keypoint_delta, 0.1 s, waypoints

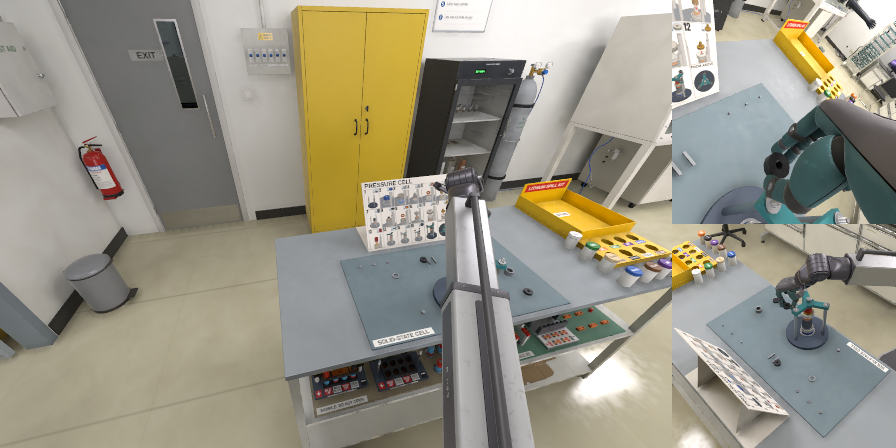R 435 512 717, 0 100 -1, 88 0 48, 22, tips 16 26 122, 24 64 123, 6 63 123, -8 28 64, -17 32 57. Base. Camera 757, 0 57 82, 100 0 0

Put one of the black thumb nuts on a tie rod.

R493485473516500502484500498t501518494i498491498m500490496r500500499l502498502 B500500500
